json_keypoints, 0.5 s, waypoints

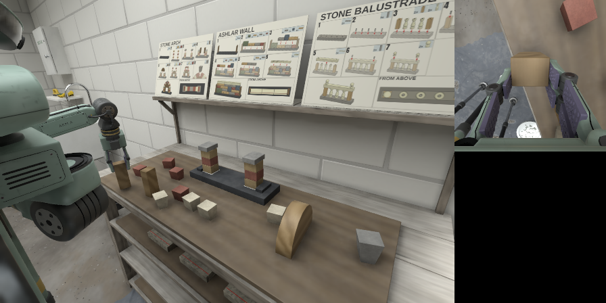R 481 345 131, 6 17 -98, 95 -31 0, 45. Base. Camera 136 -551 498, 70 61 -37, 63 -77 -7
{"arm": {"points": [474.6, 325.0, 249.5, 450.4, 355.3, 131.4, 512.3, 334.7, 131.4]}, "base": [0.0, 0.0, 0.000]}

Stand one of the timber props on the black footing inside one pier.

{"arm": {"points": [484.6, 292.3, 344.5, 460.7, 320.8, 226.6, 518.2, 305.3, 226.2]}, "base": [-0.2, 0.1, 0.000]}
